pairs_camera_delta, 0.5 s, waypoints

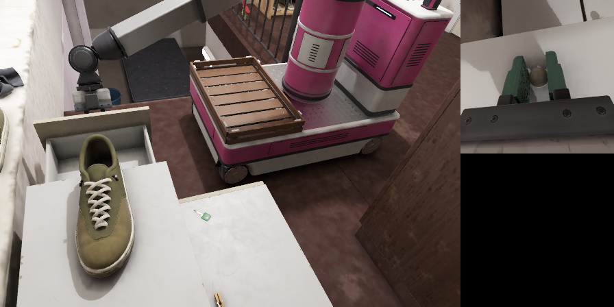R -376 -76 903, 10 97 24, 93 -18 32, 23. Camera 729, 11 -70 -70

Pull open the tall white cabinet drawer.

position x=-9 y=-16 z=+15 rotation rx=+0.2 ry=+0.0 rz=+0.2 grip=+23
